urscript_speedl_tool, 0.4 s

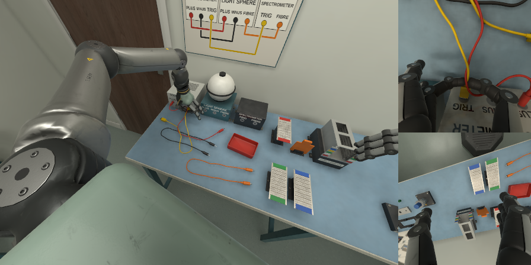R 459 306 151, 0 100 0, -84 0 55, 126, tips 0 -75 145, 23 74 147, 0 74 147, -23 74 147. L -65 584 618, 9 100 4, -92 7 38, 2, tips 0 14 129, 23 -80 144, 0 -5 131, -23 -81 144. Base. Head 33 51. Camera 1476, 0 78 63, 100 0 0

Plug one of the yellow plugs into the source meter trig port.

speedl(in_tool([0.000, 0.000, 0.000, 0.00, 0.00, 0.00]), a=5) # right
rq_move(0) # right
set_thumb([0.000, 0.000, 0.000]) # right
set_index([0.000, 0.000, 0.000]) # right
set_middle([0.000, 0.000, 0.000]) # right
set_ring([0.000, 0.000, 0.000]) # right
speedl(in_tool([-0.013, -0.002, -0.001, 0.00, -0.01, 0.00]), a=5) # left
rq_move(254) # left
set_thumb([0.000, -0.008, -0.005]) # left
set_index([0.000, 0.005, 0.004]) # left
set_middle([0.000, 0.013, -0.009]) # left
set_ring([0.000, 0.004, 0.002]) # left
set_base([0.000, 0.000, 0.000])
set_head([0.00, 0.00])
